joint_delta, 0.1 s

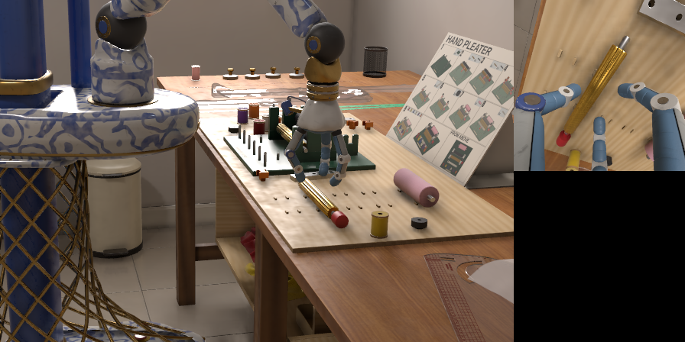R joints 40 48 1 83 0 49 -53, 478 -345 862, 0 0 -100, 97 23 0, 56, tips 0 -36 146, 31 18 147, -32 18 147. Torso joints 535. Base. Camera 325 -1908 1338, 2 96 -29, 100 -2 2

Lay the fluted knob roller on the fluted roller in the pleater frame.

R504511500486500502496501t500500501i500500500m500500500
